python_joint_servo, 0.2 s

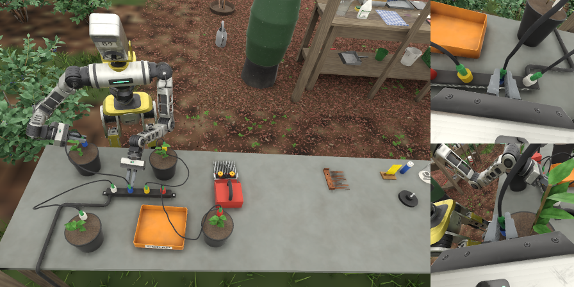R joints -5 46 18 120 114 -89 -59, 317 -212 184, 6 91 -42, 100 -7 0, 12. L joints 26 -1 -35 96 -1 -67 19, 555 -14 85, 75 -28 -59, -35 -94 1, 12. Torso joints 418. Base. Camera 1342 114 1295, -61 22 -76, 24 97 9
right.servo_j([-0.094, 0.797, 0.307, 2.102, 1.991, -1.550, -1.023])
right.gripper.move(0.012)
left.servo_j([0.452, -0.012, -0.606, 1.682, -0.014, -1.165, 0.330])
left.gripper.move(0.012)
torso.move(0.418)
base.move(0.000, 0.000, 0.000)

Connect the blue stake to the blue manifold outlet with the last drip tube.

right.servo_j([-0.098, 0.793, 0.305, 2.099, 1.983, -1.556, -1.024])
right.gripper.move(0.000)
left.servo_j([0.452, -0.010, -0.607, 1.684, -0.013, -1.180, 0.327])
left.gripper.move(0.000)
torso.move(0.416)
